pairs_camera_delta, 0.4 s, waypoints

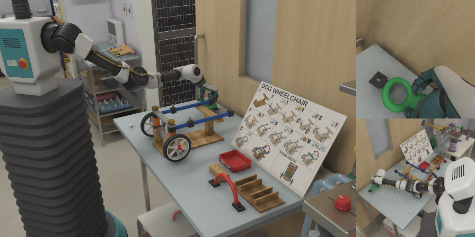R 163 -85 1824, 5 91 42, 88 -24 42, 33, tips 15 21 124, 23 69 126, 6 69 125, -10 40 60, -21 40 54. Base. Camera 734, -5 -91 -42

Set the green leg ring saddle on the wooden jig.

position x=-7 y=-10 z=+0 rotation rx=-0.1 ry=-0.5 rz=-0.1 grip=-15 thumb thumb_x=+2 thumb_y=+19 thumb_z=-4 index index_x=-1 index_y=-9 index_z=-2 middle middle_x=-1 middle_y=-9 middle_z=-3 ring ring_x=-1 ring_y=+2 ring_z=-4 little little_x=+0 little_y=+2 little_z=-3 | base forward=+0 left=+0 turn_left=+0.0
